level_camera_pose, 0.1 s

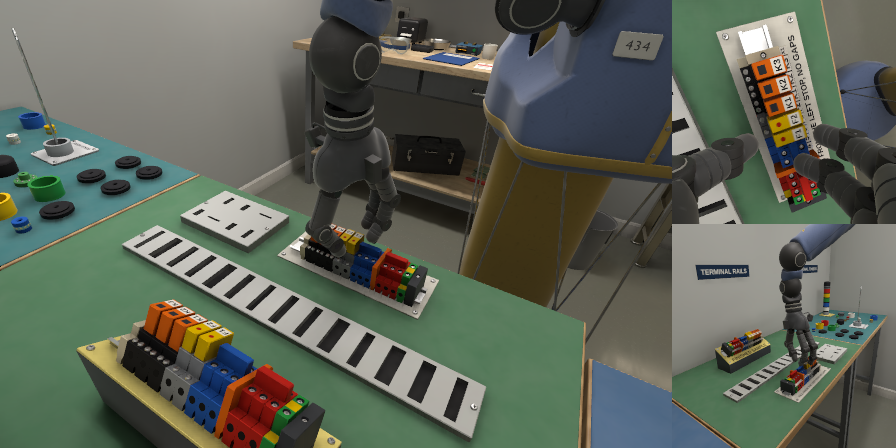R 48 333 464, 13 98 13, 76 -18 62, 43, tips 0 -36 177, 15 37 178, -15 21 176. Camera 418, 3 56 83, 100 -5 0
R512583366513598513576482562043t500500500i500500500m500500500

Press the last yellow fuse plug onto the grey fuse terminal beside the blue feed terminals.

R511573366513598513576482562092t500474500i500523499m500540502
